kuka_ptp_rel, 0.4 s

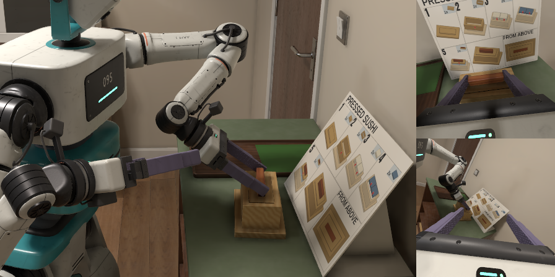R joints -3 37 47 131 -62 83 -55, 356 -250 1151, 50 86 -14, 82 -41 40, 128. L joints 96 29 -119 136 -151 101 126, 464 153 940, 80 18 -57, 22 -98 0, 99. Torso joints 359. Base. Camera 655 -1166 1605, -22 89 -39, 97 25 3

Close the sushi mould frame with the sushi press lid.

L: PTP_REL {A1 -0.15, A2 0.03, A3 -0.14, A4 0.13, A5 -0.28, A6 0.08, A7 0.17}
L: GRIP(125.4)
